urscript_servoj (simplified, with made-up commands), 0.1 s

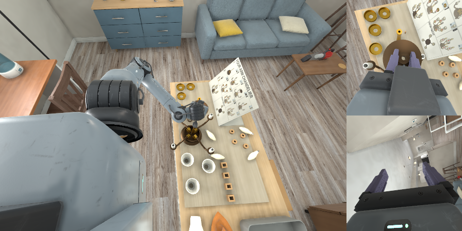R joints -20 139 -18 126 57 -50 27, 580 -395 1482, 98 -5 18, 19 24 -95, 94. L joints -7 62 -40 122 55 -89 62, 367 459 1031, 33 58 -74, 87 -49 0, 31. Torso joints 610. Base. Head 85 63. Camera 166 63 1723, 4 45 -89, 100 -9 0
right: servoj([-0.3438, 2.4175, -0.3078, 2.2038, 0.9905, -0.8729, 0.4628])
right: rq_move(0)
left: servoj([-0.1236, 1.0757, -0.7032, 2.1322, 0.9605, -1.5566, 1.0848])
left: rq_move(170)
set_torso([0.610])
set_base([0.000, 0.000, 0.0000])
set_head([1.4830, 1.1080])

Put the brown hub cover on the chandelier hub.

right: servoj([-0.3424, 2.4178, -0.3092, 2.2040, 0.9897, -0.8713, 0.4639])
left: servoj([0.0726, 1.1771, -0.9467, 2.2282, 0.7237, -1.6828, 1.4677])
left: rq_move(255)
set_base([0.000, 0.000, 0.0002])
set_head([1.4814, 1.1082])
